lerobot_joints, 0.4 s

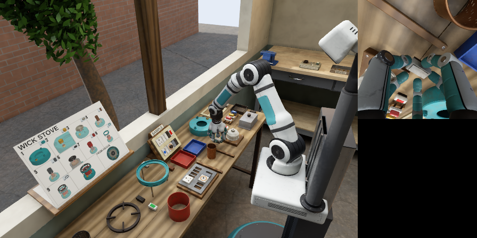R joints 34 31 113 -15 34 12, 448 -310 55, -5 -15 -99, 83 -55 4, 40, tips 0 -30 146, 24 -7 145, 18 24 147, -14 20 145, -25 -8 145. Torso joints 664. Base. Camera 134 960 1056, 35 -76 -54, -92 -39 -5
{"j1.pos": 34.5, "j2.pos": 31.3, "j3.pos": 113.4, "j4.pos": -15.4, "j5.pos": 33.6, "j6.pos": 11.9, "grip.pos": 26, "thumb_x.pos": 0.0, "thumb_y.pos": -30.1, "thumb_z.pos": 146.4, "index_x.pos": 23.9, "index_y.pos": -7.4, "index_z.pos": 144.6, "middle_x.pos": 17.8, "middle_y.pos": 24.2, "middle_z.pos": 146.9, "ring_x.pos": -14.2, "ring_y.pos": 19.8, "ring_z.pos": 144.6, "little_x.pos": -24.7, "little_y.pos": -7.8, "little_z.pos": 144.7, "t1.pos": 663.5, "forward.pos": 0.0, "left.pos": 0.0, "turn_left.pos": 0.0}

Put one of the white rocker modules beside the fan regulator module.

{"j1.pos": 30.0, "j2.pos": 20.2, "j3.pos": 117.7, "j4.pos": -13.3, "j5.pos": 40.7, "j6.pos": 13.1, "grip.pos": 14, "thumb_x.pos": 0.0, "thumb_y.pos": -23.1, "thumb_z.pos": 144.4, "index_x.pos": 19.9, "index_y.pos": -6.4, "index_z.pos": 143.6, "middle_x.pos": 12.4, "middle_y.pos": 14.3, "middle_z.pos": 142.8, "ring_x.pos": -11.5, "ring_y.pos": 15.5, "ring_z.pos": 143.1, "little_x.pos": -20.5, "little_y.pos": -6.6, "little_z.pos": 143.5, "t1.pos": 663.5, "forward.pos": 0.0, "left.pos": 0.0, "turn_left.pos": 0.0}
